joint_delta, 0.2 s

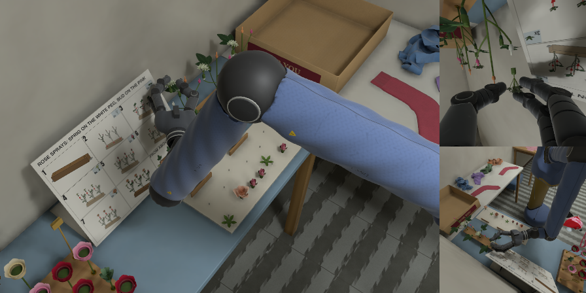R joints -58 146 -19 95 -82 -25 164, 523 -1011 244, -21 -98 3, 97 -20 10, 18, tips 0 -24 176, 15 22 178, -15 11 178. Torso joints 622. Base. Camera 730 -60 1183, -22 -58 -78, -94 35 0

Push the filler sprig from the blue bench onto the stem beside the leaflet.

R517504492506503501491485t500504499i500496499m500498500 T485 B500500500
